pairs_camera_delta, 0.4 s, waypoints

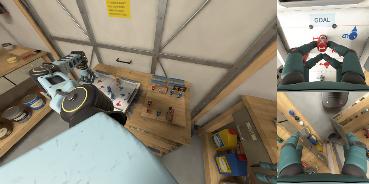R 366 246 205, 0 64 77, -60 -61 52, 112, tips 19 -66 131, 19 66 131, -19 66 131, -19 -66 131. L -402 -91 775, -3 66 75, 42 -67 61, 18, tips 19 16 128, 19 -18 130, -19 -4 127, -19 5 127. Base. Head 53 50. Camera 604, 0 -64 -76

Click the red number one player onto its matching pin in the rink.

R: position x=-1 y=-2 z=+0 rotation rx=+0.0 ry=+0.1 rz=+0.0 | L: position x=-1 y=+1 z=+1 rotation rx=-0.4 ry=+0.6 rz=-0.6 grip=-18 thumb thumb_x=+0 thumb_y=+1 thumb_z=+0 index index_x=+0 index_y=+1 index_z=+0 middle middle_x=+0 middle_y=-1 middle_z=+0 ring ring_x=+0 ring_y=-1 ring_z=+0 | base forward=+0 left=+0 turn_left=+0.0 | head pan=-0.2 tilt=+0.0
